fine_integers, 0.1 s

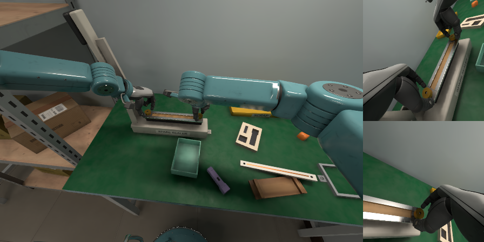R 549 -51 110, 0 0 -100, 85 -52 1, 20, tips 15 23 124, 15 71 125, 6 44 74. L 561 165 110, 0 0 -100, -85 53 0, 20, tips 15 -23 124, 15 -71 126, 6 -44 74. Base. Camera 157 4 511, 66 3 -75, 5 -100 0
54895,-5093,10966,27390,15290,31,1952,1521,2280,12422,1540,7108,12530,648,4356,7381,56064,16515,10953,-15250,27453,-25,1984,1535,-2258,12383,1499,-7117,12551,642,-4366,7383,0,0,0

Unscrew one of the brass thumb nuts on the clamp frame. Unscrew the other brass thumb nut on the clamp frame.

54890,-4979,10967,27373,15316,26,2006,1530,2203,12423,1464,7056,12503,646,4365,7402,56070,16503,10960,-15264,27445,-20,2001,1548,-2239,12386,1480,-7111,12551,638,-4347,7325,-2,0,1
